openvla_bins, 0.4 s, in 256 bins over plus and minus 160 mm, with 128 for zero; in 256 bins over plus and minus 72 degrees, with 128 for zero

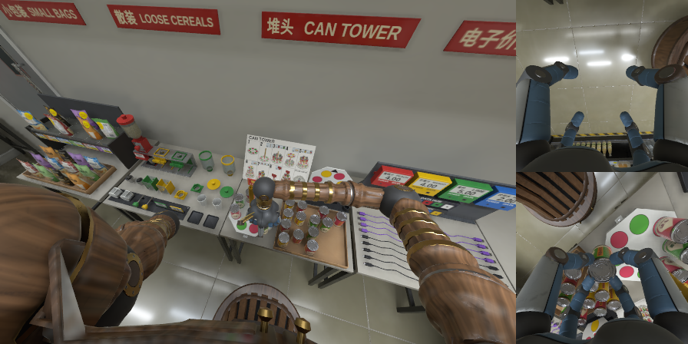R 24 241 806, 1 65 76, 18 -75 64, 45, tips 0 -32 177, 33 0 177, 0 33 177, -32 0 177. L -749 476 784, 0 65 76, 89 -34 29, 120, tips 0 70 179, 69 0 179, 0 -69 179, -69 0 179. Base. Camera 933, 0 -65 -76

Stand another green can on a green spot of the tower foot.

59 127 159 128 129 129 40 128 128 128 128 128 128 128 128 128 128 128 128 128 128 128 128 128 128 157 128 128 128 128 128 128 128 128 128 128 128 128 128 128 128
